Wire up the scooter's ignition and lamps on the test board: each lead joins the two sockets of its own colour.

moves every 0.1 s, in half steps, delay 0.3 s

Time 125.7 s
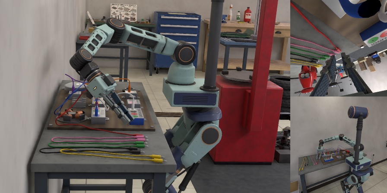C515 R490622626567568469542500591021e466553730

R515508493
R529516487
R536522484502498500500
R532522485
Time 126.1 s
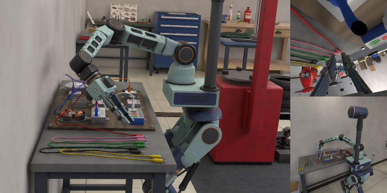C515 R490623626566568469542500591021e466554730

R523524486500500502500
R515524493e498512496
R508522497e496516498
R504520498
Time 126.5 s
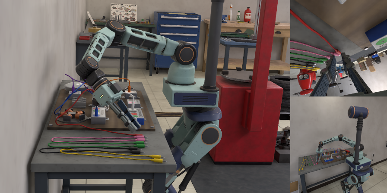C515 R497628623567568470541499591021e467554727

R504514498
R504514500502500500480
hold
hold
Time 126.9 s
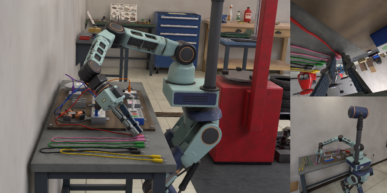C515 R498631622566569469542501591020e466557726

hold
hold
hold
hold
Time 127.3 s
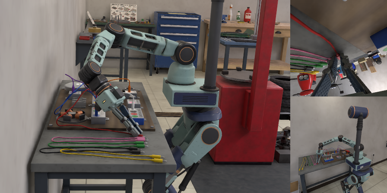C515 R499632622566569470542500591011e466557726

hold
R502482498501498506500
R502456498505498513500
R504426498508498519500
R506412503510498525500e539410494
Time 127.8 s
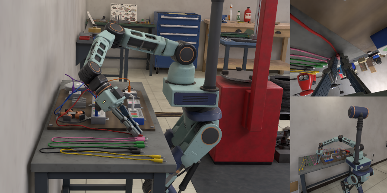C515 R499632622566569470541500591011e466557726

R505414509511496531500
R502428516511496533500
R504448522513496533500
R503470528513496535500
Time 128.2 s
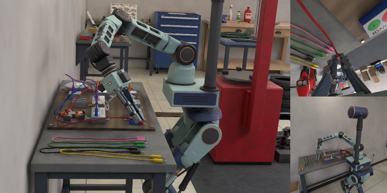C515 R500616623554581475540501592011e472542724

R503484532513496535500
R503492534513498535500
R500496536513498535500e550450499
R500498536514496536500
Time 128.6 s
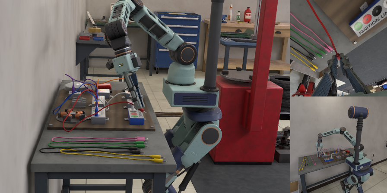C515 R500606628531594484536503593011e484523724

R502498538514496536500
R502498536513496535500
R500498536513496535500
R500500536513496535500
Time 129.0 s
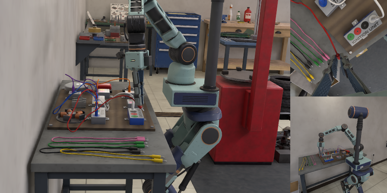C515 R500606636506600494533504594011e495512724

R502500536513496535500
R502498538513498535500
R500500538514498538500e538490484
R500500536513498535500
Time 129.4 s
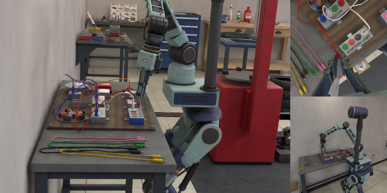C515 R500606644479598503529504595011e508504723

R498502536513496535500
R498506536513496535500
R501522530511498529500
R500538522510500525500
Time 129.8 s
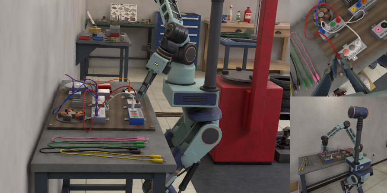C515 R500605652453588511527502596011e517501720

R499542512508500517500
R502536504505498509500
R502520502
hold
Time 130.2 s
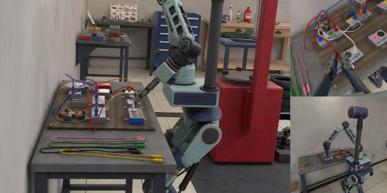C515 R500611658435575516525500597011e521503713

R500500500498500500500
hold
hold
R496500502
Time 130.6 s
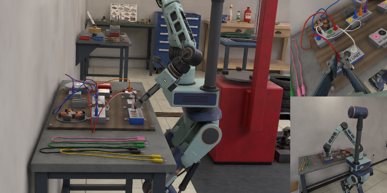C515 R500615658434573516524500597011e521506708

R492502501502500500500
R494504501
R498506500
R500506500
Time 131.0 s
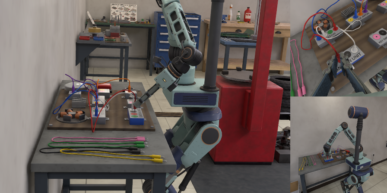C515 R499615659433573516524500597011e521506709

R500508500
R500508500
R500510500
R500512502
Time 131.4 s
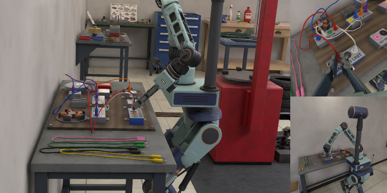C515 R499616659433573517524499597011e521507708

R500516500
R500516500
R500514500
R500516500
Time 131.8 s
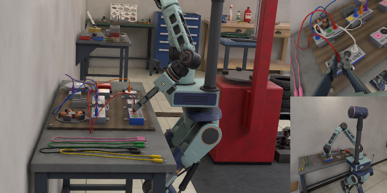C515 R499618659433573517524500597011e520508707

R500520500e489512491
R500518500
R500518500
hold
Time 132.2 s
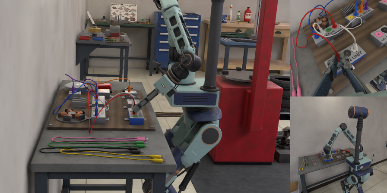C515 R499620659433572517524500597011e520509705

hold
R500510500
R500502500500500496510
R500500500498500496507
hold
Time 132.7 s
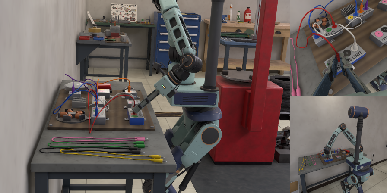C515 R499620659432571517524500597011e520510704

hold
R502496500
R512482497
R525462494500502498500
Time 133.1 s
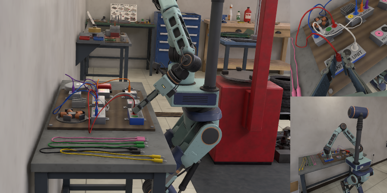C515 R499620659433572516524500597018e520509705

R537440492497502494500
R539422488493502489500
R535412489492506483500
R531410487488508475520e511462565
